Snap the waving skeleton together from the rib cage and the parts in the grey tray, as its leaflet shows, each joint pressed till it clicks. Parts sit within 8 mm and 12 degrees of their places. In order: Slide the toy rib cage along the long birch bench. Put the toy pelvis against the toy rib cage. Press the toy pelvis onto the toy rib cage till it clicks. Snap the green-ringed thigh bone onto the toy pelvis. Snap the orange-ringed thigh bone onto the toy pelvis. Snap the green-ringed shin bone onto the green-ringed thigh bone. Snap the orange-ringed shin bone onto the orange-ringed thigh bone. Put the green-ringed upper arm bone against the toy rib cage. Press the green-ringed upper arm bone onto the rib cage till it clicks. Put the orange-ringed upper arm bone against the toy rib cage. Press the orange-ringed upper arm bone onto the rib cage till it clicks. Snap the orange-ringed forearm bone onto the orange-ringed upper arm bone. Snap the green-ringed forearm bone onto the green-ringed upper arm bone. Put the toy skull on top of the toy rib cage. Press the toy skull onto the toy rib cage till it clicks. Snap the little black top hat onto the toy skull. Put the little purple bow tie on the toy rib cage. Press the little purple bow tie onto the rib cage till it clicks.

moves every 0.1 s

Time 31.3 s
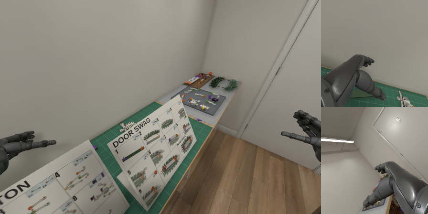C535 R626575334437490577574461555096t515488623i521606624m504606625r487607622l472604602e583634254 L396582318529545584595497468096t515512623i521394624m504394625r487393622l472396602e368546204 E483533

R500500501 L500500501
R498501504498500499500 L500496501
R495503509494499497500 L499490501
R491505516490498494500 L498481500
R488508521486498491500 L498474499
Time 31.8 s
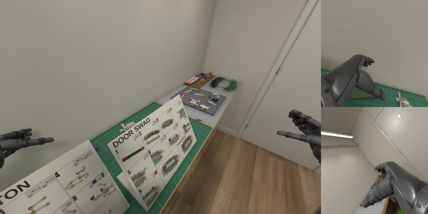C535 R624576338436499576571462559096t515488623i521606624m504606625r487607622l472604602e585633253 L395578318529545584595497469096t515512623i521394624m504394625r487393622l472396602e368547203 E483533

R486510524484498490500 L498471499
R485511526482498489500 L497471499
R485511526482498490500 L495472498
R485510526483498490500 L495474498
R485510526483497490500 L495475497
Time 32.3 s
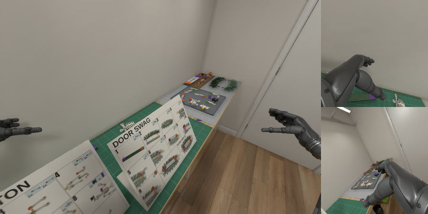C535 R617583349435531570562469572096t515488623i521606624m504606625r487607622l472604602e596628251 L394565316529545584595497469096t515512623i521394624m504394625r487393622l472396602e368547199 E483533

R485510527482497489500 L495476497
R485511527482498489500 L494477497
R484511527483498489500 L494479497
R484511526483498490500 L494480496
R484511526483498490500 L493482496
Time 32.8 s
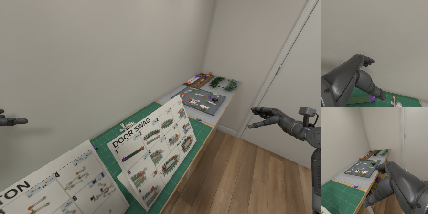C535 R610589360440559554554480582096t515488623i521606624m504606625r487607622l472604602e609618256 L392554314529545584595497469096t515512623i521394624m504394625r487393622l472396602e369548197 E483533

R484511527482498489500 L493484495
R484511527483497489500 L493486495
R484511527483497489500 L493487495
R484511527483498490500 L492489495
R486510524485498491500 L493493496
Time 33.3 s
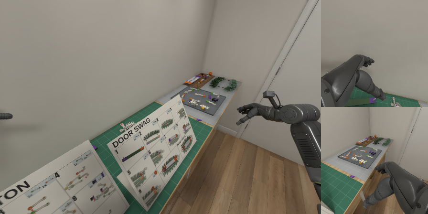C535 R603596372451581532549495587096t515488623i521606624m504606625r487607622l472604602e620602267 L388548311529545584595497469096t515512623i521394624m504394625r487393622l472396602e369551194 E483533

R489508520488499492500 L494495497
R493505512492499495500 L496498498
hold
hold
hold
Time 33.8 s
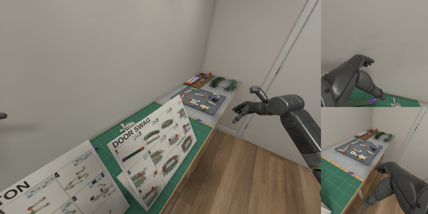C535 R601598375455586523547501588096t515488623i521606624m504606625r487607622l472604602e624593274 L387547310529545584595497468096t515512623i521394624m504394625r487393622l472396602e369553194 E483533

hold
hold
R499499501 L498499501
hold
R499499501
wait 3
Ri499500500m500491500r500498500
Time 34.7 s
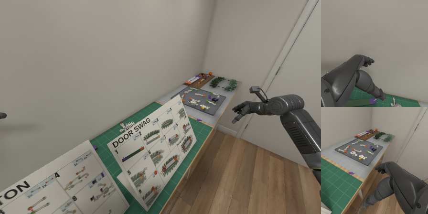C535 R600598376455586523547500588096t515488623i521606624m504606625r487607622l472604602e623593274 L387547310529545584595497468096t515512623i521394624m504394625r487393622l472396602e369553194 E483533

Ri497500500m500470494r500475500l501490505
Ri495500500m501447474r501445484l504460505
Ri495500500m502448453r502440459l507438484
Rm502469456r502460446l506447457
Rm501490474l503474455
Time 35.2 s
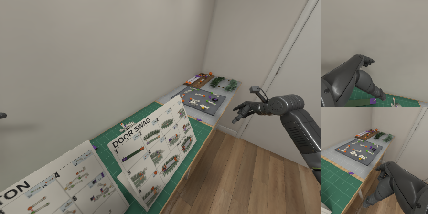C535 R600598376455586524547500588072t515488623i516605624m506545583r489541584l478542589e623593274 L387547310529545584595497468096t515512623i521394624m504394625r487393622l472396602e369553194 E483533

Rl500497472
Rl500500493
Rm500500499r500500499l501500498
Rl501500498 B499497504
Rl501500498 B497492510
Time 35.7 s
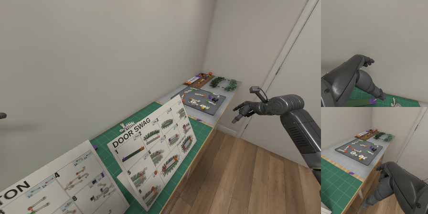C535 R600598376455586523547500588072t515488623i515605624m506544575r490540567l479538562e624593274 L387547310529545584595497468096t515512623i521394624m504394625r487393622l472396602e369553193 E483533

B494485518
R502501501500500500500l500500499 B491479525
R503501500 B489473532
R503500500 B488467539
B486462546
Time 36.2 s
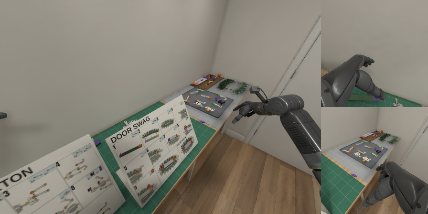C535 R601598376456587524547500588072t515488623i515605624m506544574r490540567l478539560e624593274 L387547310529545584595497468096t515512623i521394624m504394625r487393622l472396602e369553194 E483533

B484457553
B483452558
B482446564
B480442568
B479439573
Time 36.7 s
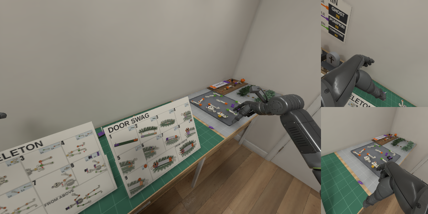C535 R601597376456587524547500588072t515488623i515605624m506544574r490540567l478539560e624593274 L387547310529545584595497468096t515512623i521394624m504394625r487393622l472396602e370553194 E483533

B478436577
L501500502 B478433580
B477431582
B477430584
B476428586
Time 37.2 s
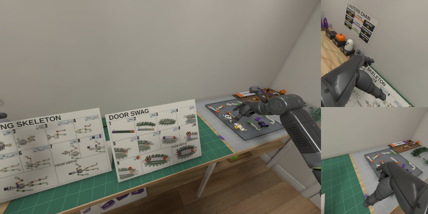C535 R600597376456586524547500588072t515488623i515605624m506544574r490540567l478539560e626593278 L387547310529545584595497468096t515512623i521394624m504394625r487393622l472396602e374553190 E483533

B476427587
B476428585
B476428585
B477429584
B478432582
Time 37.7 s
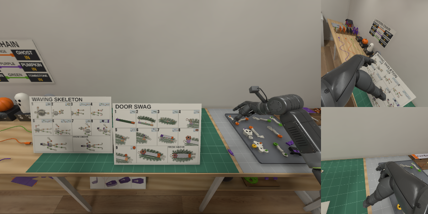C535 R600598376456586524547500588072t515488623i515605624m506544574r490540567l478539560e623593275 L387547310529545584595497468096t515512623i521394624m504394625r487393622l472396602e369553195 E483533

B478434579
B478437575
B479439572
B481444566
B482448562
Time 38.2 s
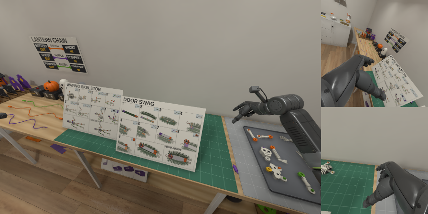C535 R600598376456586524547500588072t515488623i515605624m506544574r490540567l478539560e623593275 L387547310529545584595497468096t515512623i521394624m504394625r487393622l472396602e368553194 E483533

B483454556
B485459550
B486463544
B488469537
B490475531
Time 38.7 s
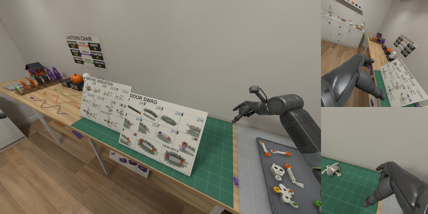C535 R600598376456586523547500588072t515488623i515605624m506544574r490540567l478539560e624593276 L387547310529545584595497469096t515512623i521394624m504394625r487393622l472396602e370553192 E483533

B493481523
B495487516
B498494508
hold
hold
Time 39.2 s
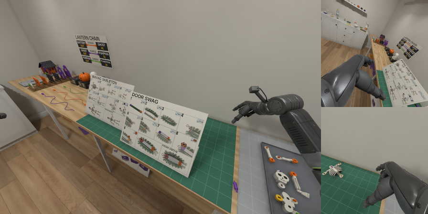C535 R600598376456586523547500588072t515488623i515605624m506544574r490540567l478539560e623593274 L387547310529545584595497469096t515512623i521394624m504394625r487393622l472396602e368553194 E483533

hold
hold
hold
hold
hold
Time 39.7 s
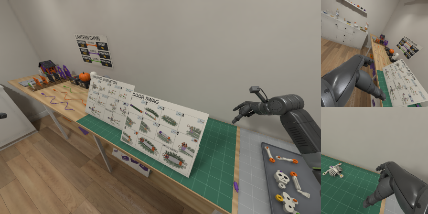C535 R600598376456586524547500588072t515488623i515605624m506544574r490540567l478539560e623593274 L387547310529545584595497468096t515512623i521394624m504394625r487393622l472396602e369553194 E483533

hold
hold
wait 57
E491501
E467505
E433510
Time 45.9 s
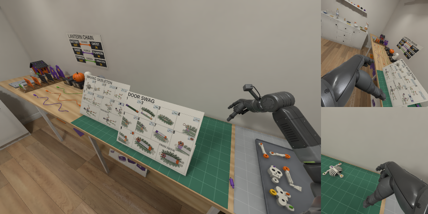C535 R595598379455586522544500590072t515488623i515605624m506544574r490540567l478539560e622593278 L384547306526545585596497472096t515512623i521394624m504394625r487393622l472396602e370553189 E481533

E399515
E375519
R499499500 L499500500 E364521
E369520
E389517
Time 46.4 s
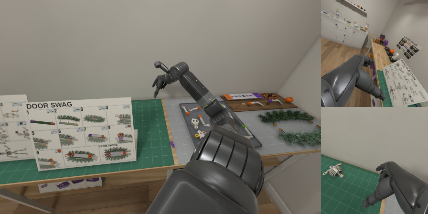C540 R481595404451586489479500598072t515488623i515605624m506544574r490540567l478539560e564591342 L361545216468545583593497538096t515512623i521394624m504394625r487393622l472396602e422551116 E443539

E422512
hold
hold
hold
hold
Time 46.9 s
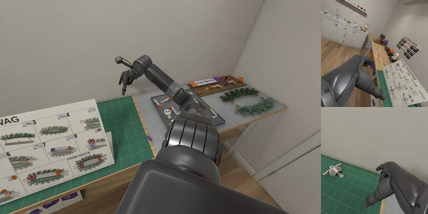C542 R445595396454586479459500591072t515488623i515605624m506544574r490540567l478539560e539590353 L366545188451545575583497556096t515512623i521394624m504394625r487393622l472396602e447550102 E431541

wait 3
R497500500i500497501 L499501499
R488503500t500501501i500495502 L498509492503497500500
R477506501t500504501i500497501 L497518482505494499500
R462510500501500499500 L495530471509491499500
R452512499 L493537464511489499500
